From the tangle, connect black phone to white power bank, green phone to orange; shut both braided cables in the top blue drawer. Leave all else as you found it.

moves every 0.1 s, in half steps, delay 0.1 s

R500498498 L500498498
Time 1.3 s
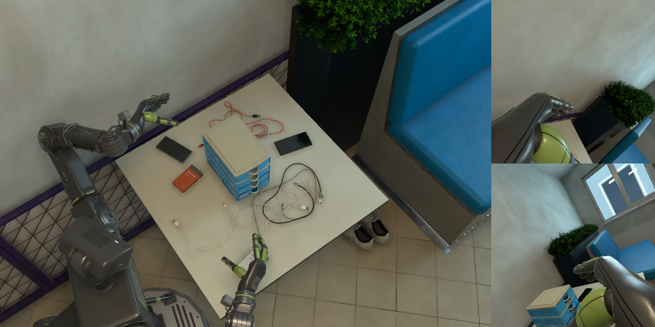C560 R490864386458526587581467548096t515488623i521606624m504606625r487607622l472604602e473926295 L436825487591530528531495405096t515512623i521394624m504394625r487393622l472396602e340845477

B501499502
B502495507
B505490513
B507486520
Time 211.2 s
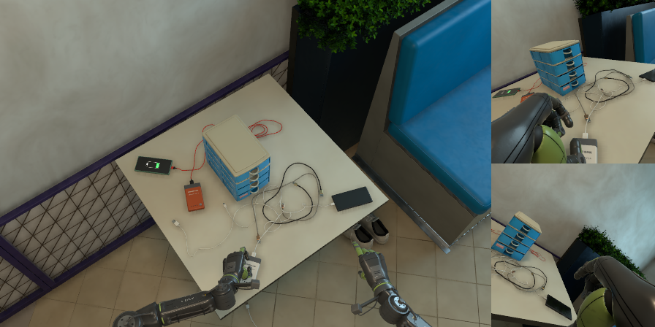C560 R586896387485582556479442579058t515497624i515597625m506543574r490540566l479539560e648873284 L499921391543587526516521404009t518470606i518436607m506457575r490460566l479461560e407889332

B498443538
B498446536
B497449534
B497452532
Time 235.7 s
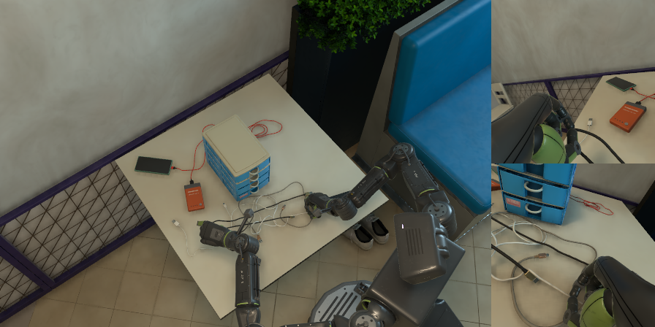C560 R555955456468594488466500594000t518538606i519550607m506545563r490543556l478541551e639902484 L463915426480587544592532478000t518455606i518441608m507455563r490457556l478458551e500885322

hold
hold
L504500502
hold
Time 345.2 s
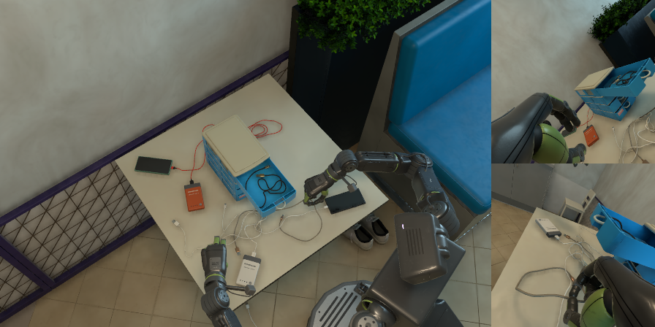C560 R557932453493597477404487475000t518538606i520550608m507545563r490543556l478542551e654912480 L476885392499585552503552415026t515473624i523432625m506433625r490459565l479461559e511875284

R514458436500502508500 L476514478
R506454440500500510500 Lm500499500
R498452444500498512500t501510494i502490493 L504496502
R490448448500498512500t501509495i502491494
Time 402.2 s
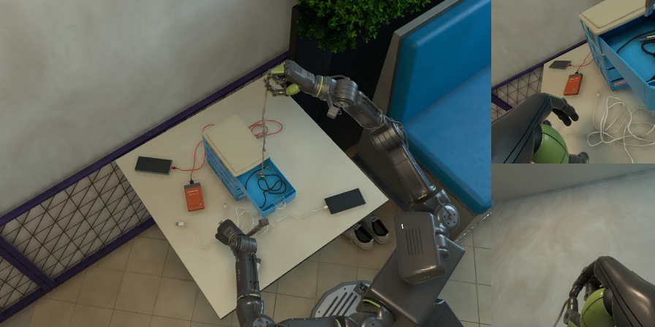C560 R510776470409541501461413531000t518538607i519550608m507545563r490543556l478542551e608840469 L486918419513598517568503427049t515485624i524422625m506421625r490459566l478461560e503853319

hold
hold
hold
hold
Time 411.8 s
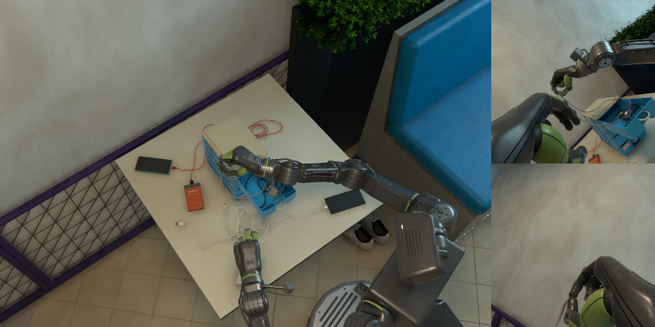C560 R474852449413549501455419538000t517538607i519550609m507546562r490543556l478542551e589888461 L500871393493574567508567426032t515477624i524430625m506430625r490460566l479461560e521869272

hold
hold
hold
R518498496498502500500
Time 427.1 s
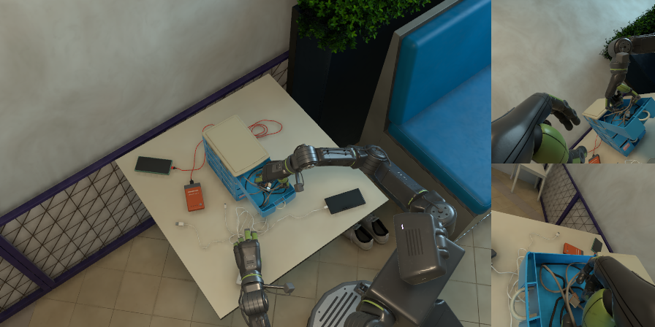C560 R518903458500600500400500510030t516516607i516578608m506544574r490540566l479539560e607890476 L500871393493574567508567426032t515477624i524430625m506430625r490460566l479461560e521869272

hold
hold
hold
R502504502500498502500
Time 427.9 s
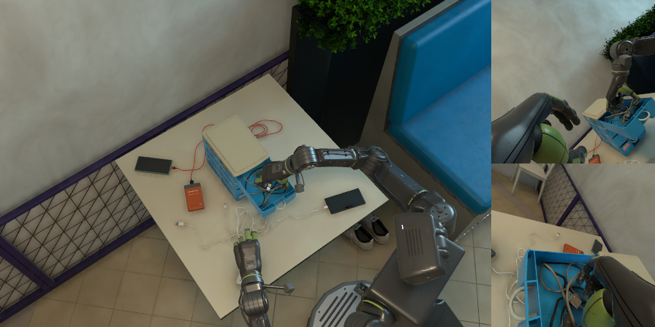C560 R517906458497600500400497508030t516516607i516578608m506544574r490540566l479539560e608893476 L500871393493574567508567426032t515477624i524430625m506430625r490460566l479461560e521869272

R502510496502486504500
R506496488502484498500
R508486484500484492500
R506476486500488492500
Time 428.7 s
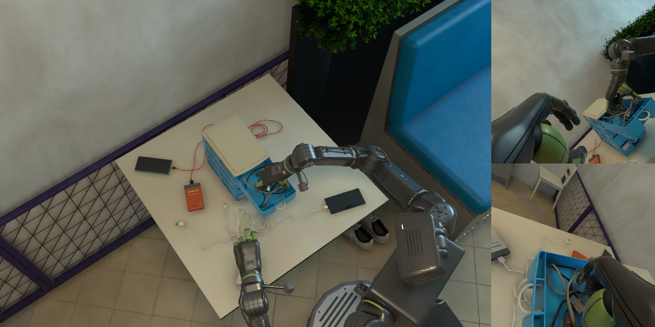C560 R518903455499600500400499494030t516516607i516578608m506544574r490540566l479539560e607891476 L500871393493574567508567426032t515477624i524430625m506430625r490460566l479461560e521869272

R510470486500502502500
R510468488500504504500
R510466492500506506500
R510466494500508508500
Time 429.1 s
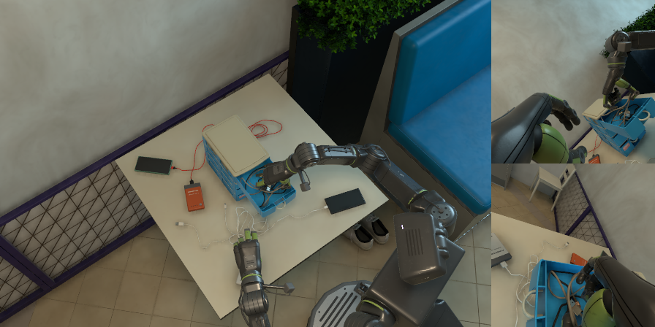C560 R519897452499600500400499495030t516516607i516578608m506544574r490540566l479539560e606888476 L500871393493574567508567426032t515477624i524430625m506430625r490460566l479461560e521869272

R510468496500508508500
R508476496498506506500
R506484498
hold
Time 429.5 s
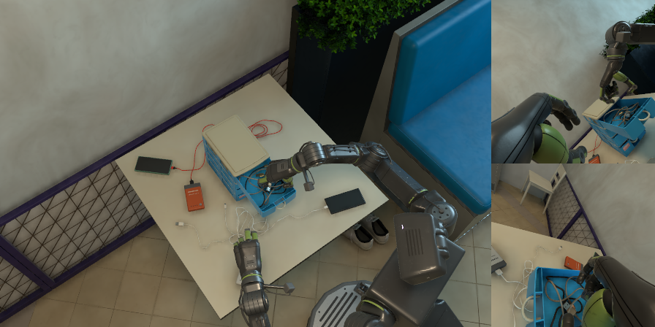C560 R520891451493600500400493500030t516516607i516578608m506544574r490540566l479539560e606886477 L500871393493574567508567426032t515477624i524430625m506430625r490460566l479461560e521869272

hold
hold
hold
hold
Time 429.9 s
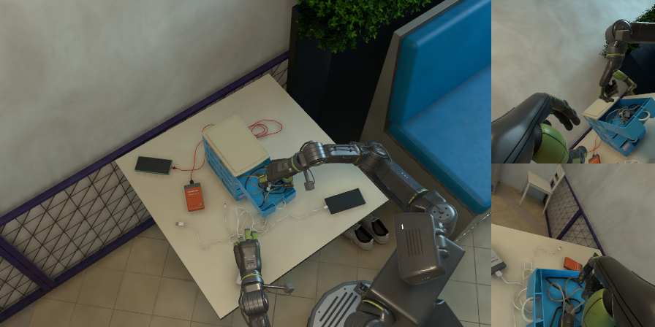C560 R520890451493600500400493501030t516516607i516578608m506544574r490540566l479539560e606886477 L500871393493574567508567426032t515477624i524430625m506430625r490460566l479461560e521869272

hold
R502498500
hold
hold
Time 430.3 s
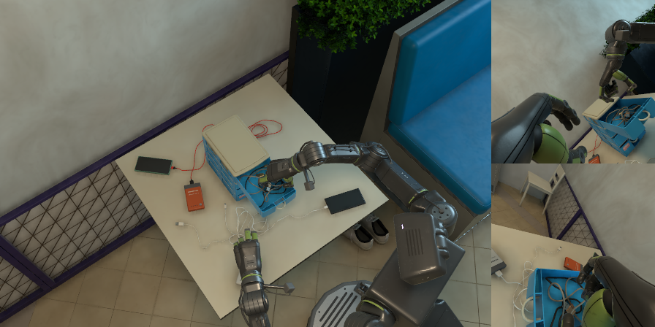C560 R520891451493600500400493501030t516516607i516578608m506544574r490540566l479539560e606886477 L500871393493574567508567426032t515477624i524430625m506430625r490460566l479461560e521869272

hold
R490500504500512508500
R476502508498524516500
R466504510496528522500
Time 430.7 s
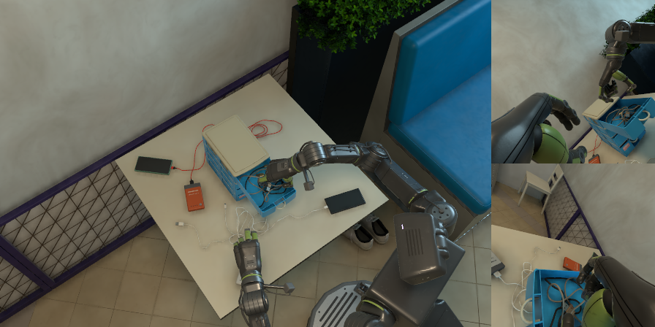C560 R519891451491600500400491504030t516516607i516578608m506544574r490540566l479539560e606886476 L500871393493574567508567426032t515477624i524430625m506430625r490460566l479461560e521869272

R460504512496530524500
R460508512494530524500
R466512512492530524500
R476518510492528522500
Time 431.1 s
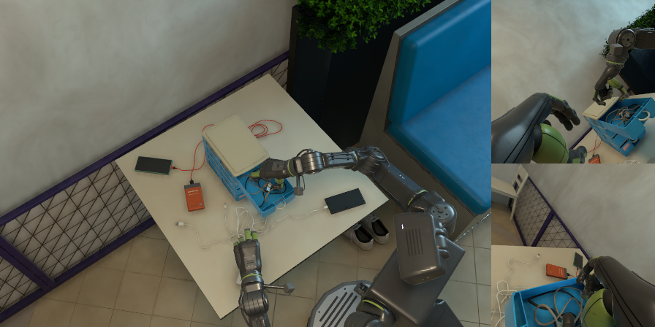C560 R510892454475597500406476526030t516516607i516578608m506544574r490540566l479539560e605891475 L500871393493574567508567426032t515477624i524430625m506430625r490460566l479461560e521869272

R488524508492524520500e508532496
R500534504494516512500
R508542500
R510542498
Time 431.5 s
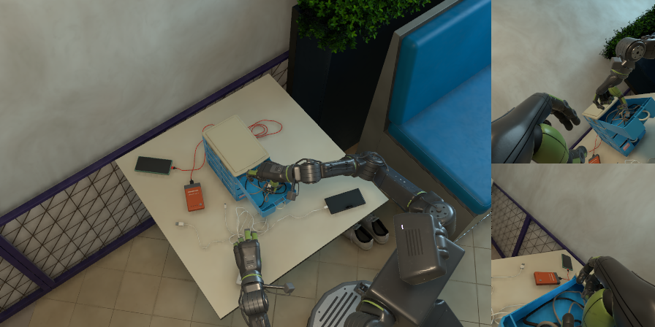C560 R506898455463593500416466543030t516516607i516578608m506544574r490540566l479539560e606898474 L500871393493574567508567426032t515477624i524430625m506430625r490460566l479461560e521869272

R512538496
R510526498
hold
R502484502
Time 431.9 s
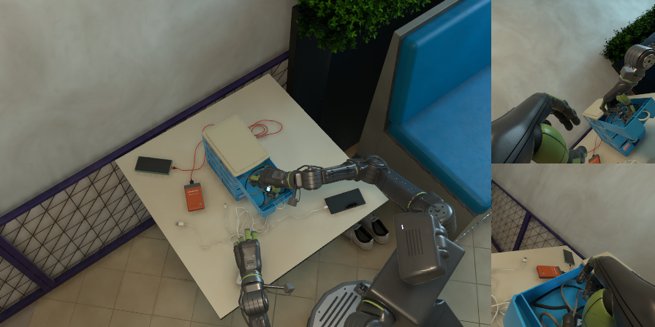C560 R507906455463593500416466543030t516516607i516578608m506544574r490540566l479539560e609903473 L500871393493574567508567426032t515477624i524430625m506430625r490460566l479461560e521869272

R502464502
R508450500500504504500
R518446496498508508500
R534444486494512516500
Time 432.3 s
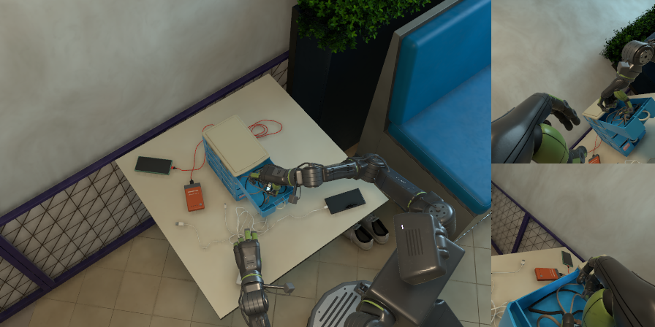C560 R507902455462593501417466544030t516516607i516578608m506544574r490540566l479539560e608900474 L500871393493574567508567426032t515477624i524430625m506430625r490460566l479461560e521869272

R546450482492514520500e518502510
R536470486494508514500
hold
R502498500
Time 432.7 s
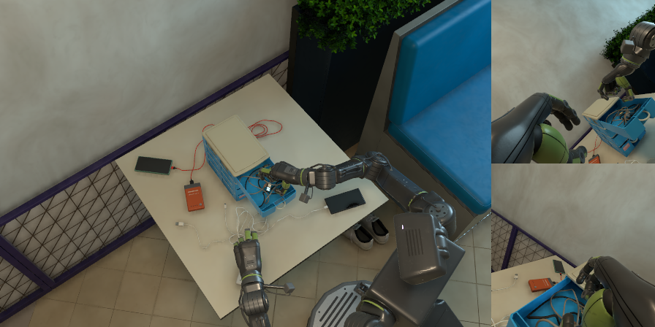C560 R514890452451587500426458552030t516516607i516578608m506544574r490540566l479539560e611900475 L500871393493574567508567426032t515477624i524430625m506430625r490460566l479461560e521869272

hold
hold
hold
R536500482514506508500
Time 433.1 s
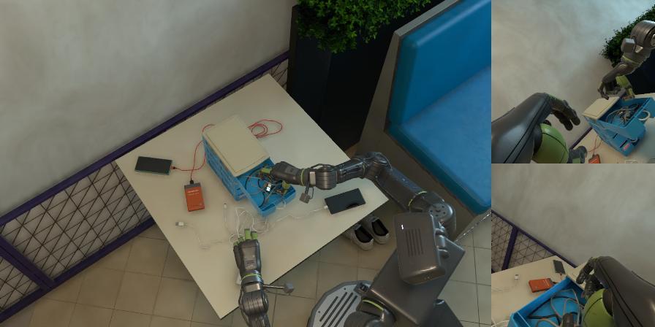C560 R514890452451587500425459552030t516516607i516578608m506544574r490540566l479539560e611900475 L500871393493574567508567426032t515477624i524430625m506430625r490460566l479461560e521869272

R566502462526512514500
R580504454530514518500
R578508456530512518500
R570520462528512516500e514522498
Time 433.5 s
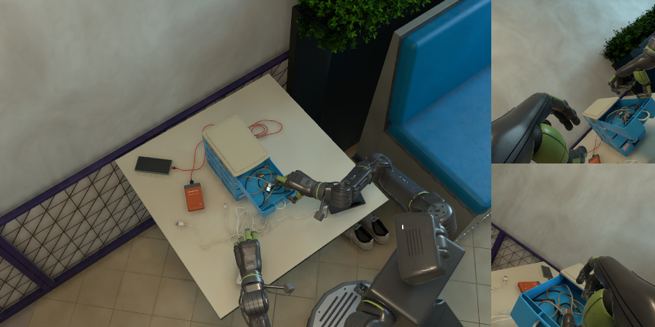C560 R527891445443580519435442549030t516516607i516579608m506544574r490540566l479539560e614903476 L500871393493574567508567426032t515477624i524430625m506430625r490460566l479461560e521869272

R560538470526512516500e516526496
R548560480526512516500e526538494
R538576488524510514500
R532582494520508512500
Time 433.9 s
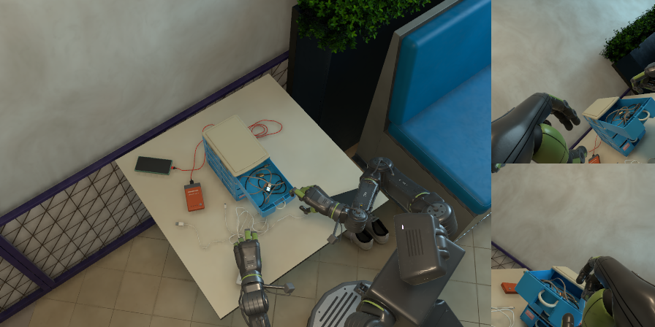C560 R538900440437567539446426540030t516516607i516579608m506544574r490540566l479539560e618910475 L500871393493574567508567426032t515477624i524430625m506430625r490460566l479461560e521869272

R526582496516508510500e538544488
R514572500510504506500e530528492
R500558508
R490534520
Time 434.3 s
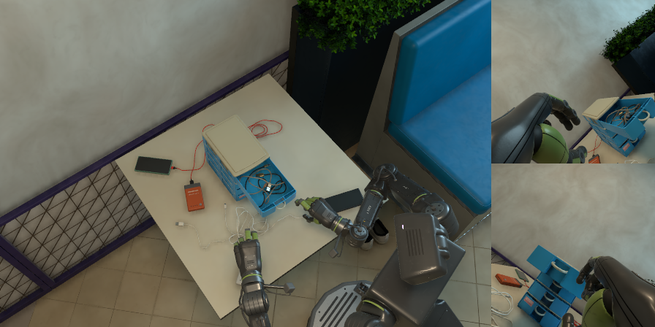C560 R542916440434558548453419535030t516516607i516579608m506544574r490540566l479539560e626919473 L500871393493574567508567426032t515477624i524430625m506430625r490460566l479461560e521869272

R484514530
R478502538
R474498542e504480514
R472496546e504476516
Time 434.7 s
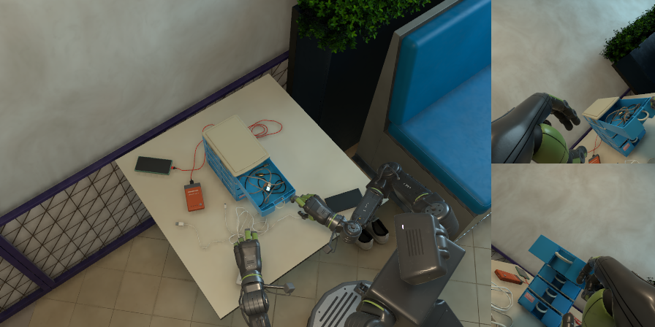C560 R537920447435559547453419535030t516516607i516578608m506544574r490540566l479539560e630918474 L500871393493574567508567426032t515477624i524430625m506430625r490460566l479461560e521869272

R470498548500500500500e504478514
R470498550
R470498552
R468498552
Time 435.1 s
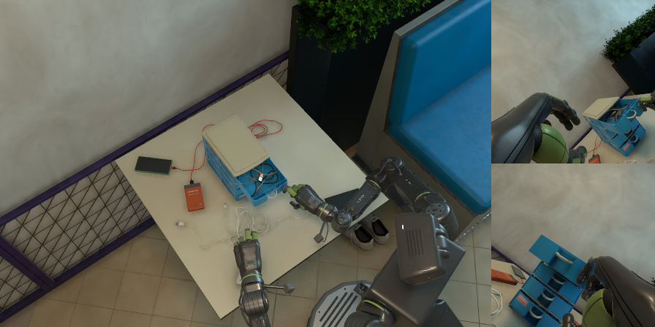C560 R530920457435559548452419535030t516516607i516578608m506544574r490540566l479539560e631914477 L500871393493574567508567426032t515477624i524430625m506430625r490460566l479461560e521869272

R470498550
R470498550i500500499e496482508
R472498548e494480508
R474498542
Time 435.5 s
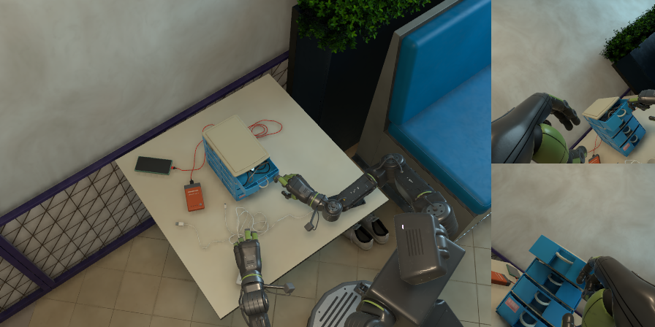C560 R524920467435559548453419535030t516516607i516578608m506544574r490540566l479539560e631911479 L500871393493574567508567426032t515477624i524430625m506430625r490460566l479461560e521869272

R478498538500500500500
R482496530
R486496524i500500501
R490498520
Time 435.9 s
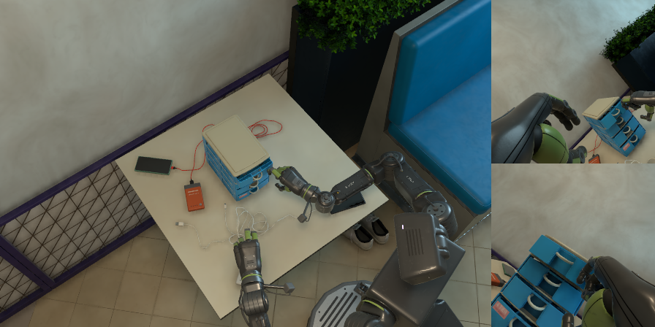C560 R518920476435559548452419535030t516516607i516578607m506544574r490540566l479539560e630908480 L500871393493574567508567426032t515477624i524430625m506430625r490460566l479461560e521869272

R492498520
R494498514
R500496504
R514488482
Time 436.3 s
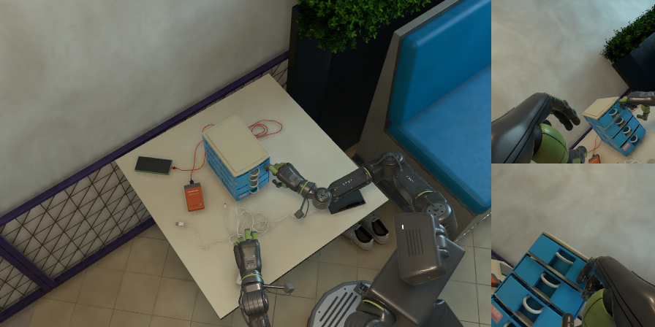C560 R516920479435559548452419535030t516516607i516578608m506544574r490540566l479539560e629908480 L500871393493574567508567426032t515477624i524430625m506430625r490460566l479461560e521869272

R528478466e506492506
R540470462498498498500
R546460470498496494500
R552448482496492490500
